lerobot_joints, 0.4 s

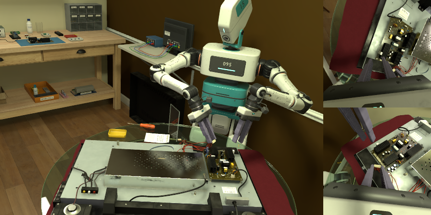R joints 80 25 -85 84 -86 58 -12, 536 30 129, 11 55 -83, 93 -36 -12, 25. L joints 67 38 -58 99 70 -94 -76, 530 157 155, 21 -17 -96, 75 -60 28, 35. Torso joints 295. Base. Camera 1865 216 888, -86 -30 -42, -36 93 6
{"right_j1.pos": 79.7, "right_j2.pos": 25.3, "right_j3.pos": -85.1, "right_j4.pos": 83.9, "right_j5.pos": -85.9, "right_j6.pos": 58.2, "right_j7.pos": -12.4, "right_grip.pos": 19, "left_j1.pos": 67.1, "left_j2.pos": 38.0, "left_j3.pos": -58.1, "left_j4.pos": 98.9, "left_j5.pos": 70.3, "left_j6.pos": -93.6, "left_j7.pos": -76.3, "left_grip.pos": 27, "t1.pos": 295.5, "forward.pos": 0.0, "left.pos": 0.0, "turn_left.pos": 0.0}

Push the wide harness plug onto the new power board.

{"right_j1.pos": 84.9, "right_j2.pos": 18.1, "right_j3.pos": -89.4, "right_j4.pos": 79.8, "right_j5.pos": -90.1, "right_j6.pos": 64.6, "right_j7.pos": 8.4, "right_grip.pos": 0, "left_j1.pos": 69.5, "left_j2.pos": 41.0, "left_j3.pos": -61.9, "left_j4.pos": 105.0, "left_j5.pos": 66.0, "left_j6.pos": -91.3, "left_j7.pos": -87.2, "left_grip.pos": 27, "t1.pos": 295.0, "forward.pos": 0.0, "left.pos": 0.0, "turn_left.pos": 0.0}
